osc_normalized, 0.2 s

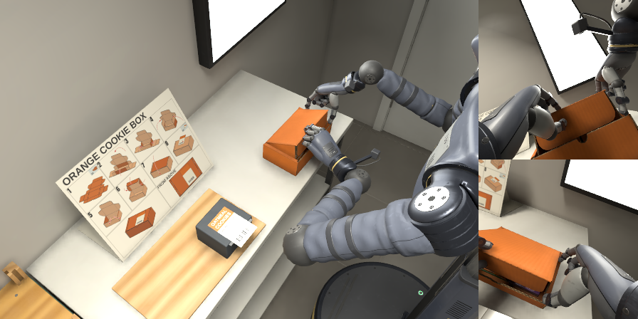R 493 -250 934, 5 35 -94, 100 -10 2, 51, tips 17 2 125, 16 91 125, 6 44 72, -10 41 64, -22 40 58. L 465 -115 970, 74 -42 -52, -56 5 -83, 8, tips 16 -32 123, 15 -67 125, 6 -43 66, -10 -40 59, -21 -39 54. Base. Camera 156 757 1962, 35 -53 -78, -85 -53 -2

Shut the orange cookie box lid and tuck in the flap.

[0.003, 0.001, 0.018, 0.000, 0.000, 0.000, -0.07, 0.000, 0.000, 0.000, 0.000, 0.000, 0.000, 0.000, 0.000, 0.000, 0.000, 0.000, 0.000, 0.000, 0.000, 0.000, -0.032, 0.003, -0.055, 0.001, 0.000, -0.001, 0.86, 0.006, -0.003, -0.005, 0.002, -0.011, 0.004, 0.000, 0.000, 0.010, 0.001, 0.001, 0.012, -0.003, 0.000, 0.007, 0.000, 0.000, 0.000]
